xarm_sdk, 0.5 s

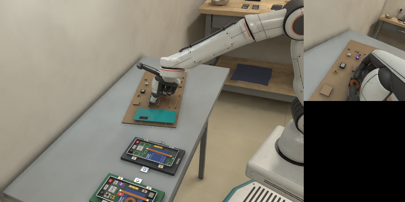R 636 198 9, 31 19 -93, 48 -88 -2, 10, tips 24 44 155, 25 89 157, 9 62 106, -14 57 94, -30 55 85. Base. Camera -74 927 706, 58 -58 -57, -74 -67 -5
arm.set_servo_cartesian([636.3, 197.9, 9.5, -178.7, -21.2, 28.4])
arm.set_gripper_position(65)
arm.move_thumb(24.1, 43.7, 155.2)
arm.move_index(25.0, 88.8, 157.3)
arm.move_middle(8.8, 62.0, 105.6)
arm.move_ring(-14.3, 56.9, 93.9)
arm.move_little(-30.4, 55.0, 84.8)
base.move(0.0, 0.0, 0.0)

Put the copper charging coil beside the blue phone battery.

arm.set_servo_cartesian([636.1, 197.9, 8.8, -178.7, -21.2, 28.4])
arm.set_gripper_position(36)
arm.move_thumb(24.2, 45.7, 153.4)
arm.move_index(25.2, 84.0, 155.6)
arm.move_middle(8.9, 62.0, 99.2)
arm.move_ring(-14.3, 57.2, 88.6)
arm.move_little(-29.5, 56.1, 80.7)
base.move(0.2, 0.2, 0.0)
